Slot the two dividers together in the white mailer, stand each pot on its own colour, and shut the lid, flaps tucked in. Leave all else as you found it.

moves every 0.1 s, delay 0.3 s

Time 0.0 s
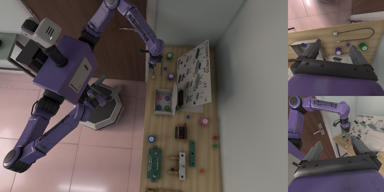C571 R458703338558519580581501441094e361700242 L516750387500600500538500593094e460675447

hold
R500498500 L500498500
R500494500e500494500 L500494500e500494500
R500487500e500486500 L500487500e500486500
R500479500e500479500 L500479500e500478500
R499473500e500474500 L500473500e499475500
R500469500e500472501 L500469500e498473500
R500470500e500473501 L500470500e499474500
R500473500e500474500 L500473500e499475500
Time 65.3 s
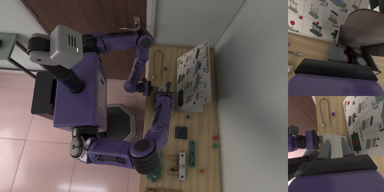C571 R533746341513576564599489493034e501650247 L531774353598519497498495400002e499694397

R496503500
R492508501
R488513501 L500503499
R487516501
R487519501
R490522501
R496524500
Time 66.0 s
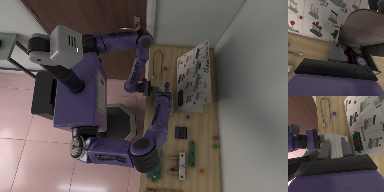C571 R530748342513576564599489492034e501650249 L531774353598519497498495400002e499694397

R502524500
R508522499 L501500499
R513520498
R514516498
R512513498
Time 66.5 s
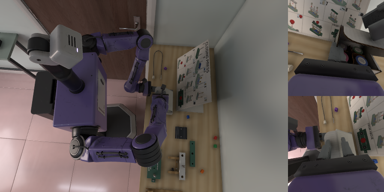C571 R527757342513576564599490493035e504655253 L531774353598520497498495400002e499694397

R508509499
L500501499500500500510
hold
R502502500499500500500
hold
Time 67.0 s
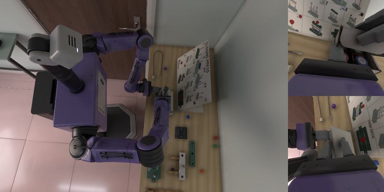C571 R531762342513576564599490493035e506660252 L531774353598520497498495400002e499694397

L500500500
L495499500
L488497501
L478495501
L472494502500501501500
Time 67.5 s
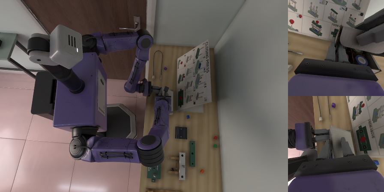C571 R531763342512576564599490493035e506660252 L531775353598520497498495400012e499694397

R500503501500500498500 L474494506501504503500
R499505501500500495500 L482495512502508506500
R496508502499500489500 L495493519504512509500
R494512502499500485500e486476554 L504491524505515511527
R492514502498500481500e480477567 L510487525505516513500
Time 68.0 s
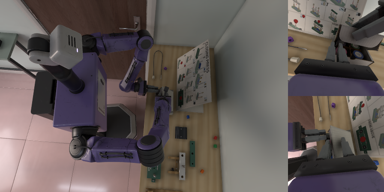C571 R531763342513576564599489493035e506659253 L521772354597523494495496400012e499691397

R492515501498500480500e480488565 L512485525505517514540
R493515500498500480500e483499555 L514483522505517514528
R494515499498500481500e488508543 L514483521505517514531
R496512499499500485500e493511529 L514485520505515513500
R498509499499501490500e497509516 L512487519505513511500
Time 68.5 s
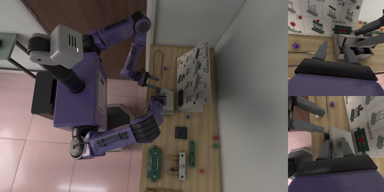C571 R528768342532571563593465493035e498652278 L524767364588540475472500404067e491666411

R499505499499500495500e499504507 L509491515504510508500
Re500502502 L506494510503507506500
L503497505
hold
hold
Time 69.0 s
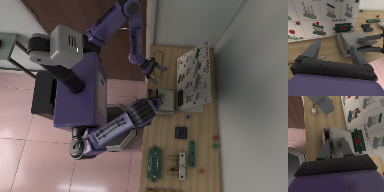C571 R527772342544565562585448493035e497655286 L529761372574555462454500411094e482650413

hold
R500500499500501502500e504501493
R500500500500500504500e507501486
R500500500501500507500e512502475
R500500500501500511500
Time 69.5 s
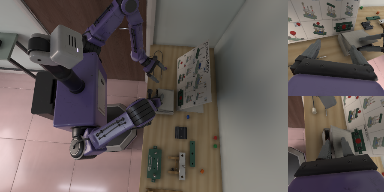C571 R527772342544565562585448494035e497656286 L529760373571558460452500413094e480647413

R500500500501500515500
R500499500501500517500
R501499500501500517500
R501499500501500515500
R501499499501499511500
